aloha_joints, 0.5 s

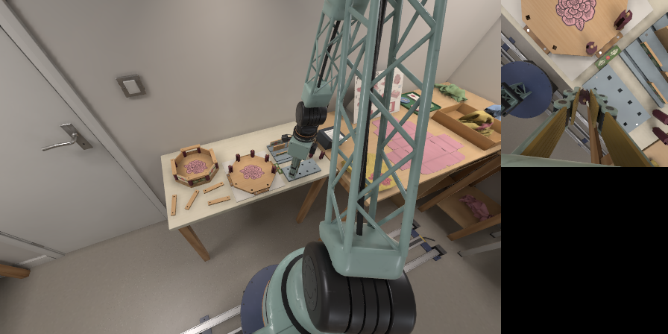R joints 25 39 139 -9 2 -57, 490 -214 85, 0 -1 -100, 66 -75 1, 21. Torso joints 163. Camera 51 183 807, 59 -23 -78, -36 -93 0
[0.432, 0.672, 2.424, -0.149, 0.041, -1.002, 0.12, 0.163]

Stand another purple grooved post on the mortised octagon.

[0.245, 0.655, 2.462, -0.169, 0.022, -1.467, 0.00, 0.163]
